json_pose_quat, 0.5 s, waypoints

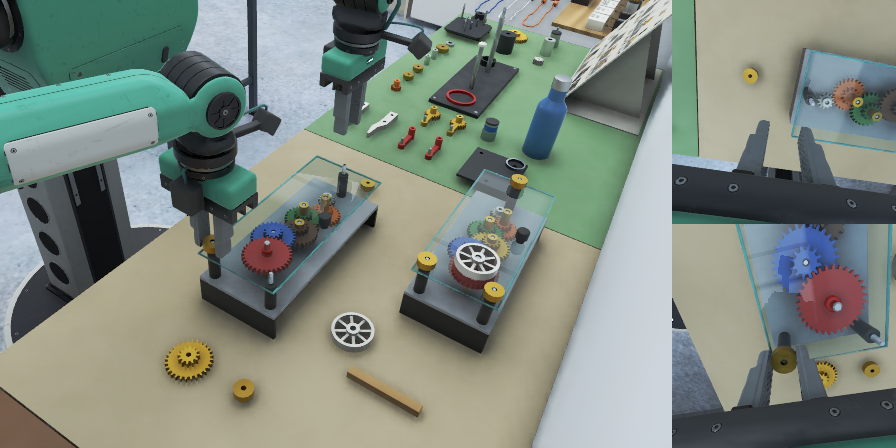R 469 -185 108, -1 0 -100, 100 -2 -1, 24. L 492 103 162, 0 0 -100, 0 -100 0, 30. Base. Camera 843 -570 605, -35 67 -65, 85 52 9
{"right": {"position": [0.469, -0.185, 0.108], "rotation": [0.005, -0.714, -0.700, 0.002], "gripper": 0.024}, "left": {"position": [0.492, 0.103, 0.162], "rotation": [0.001, 1.000, 0.002, -0.001], "gripper": 0.030}, "base": [0.000, 0.000, 0.000]}

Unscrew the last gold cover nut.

{"right": {"position": [0.469, -0.185, 0.109], "rotation": [0.006, -0.288, -0.958, 0.003], "gripper": 0.000}}
